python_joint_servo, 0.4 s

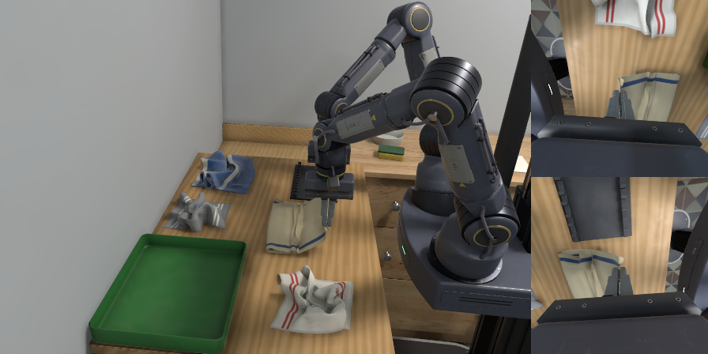R joints -24 27 1 112 -22 54 -49, 383 -82 88, -2 0 -100, -100 1 2, 2. L joints 2 27 29 113 -36 59 -41, 381 107 88, -3 0 -100, 100 -1 -3, 2. Torso joints 486. Base. Camera 418 1105 706, 10 -88 -46, -99 -13 2
right.servo_j([-0.426, 0.470, 0.009, 1.948, -0.390, 0.935, -0.856])
right.gripper.move(0.002)
left.servo_j([0.032, 0.474, 0.508, 1.980, -0.629, 1.030, -0.720])
left.gripper.move(0.002)
torso.move(0.486)
base.move(0.000, 0.000, 0.000)

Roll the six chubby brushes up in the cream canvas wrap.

right.servo_j([-0.409, 0.479, 0.020, 1.883, -0.361, 1.008, -0.895])
right.gripper.move(0.000)
left.servo_j([0.034, 0.482, 0.515, 1.922, -0.601, 1.091, -0.756])
left.gripper.move(0.000)
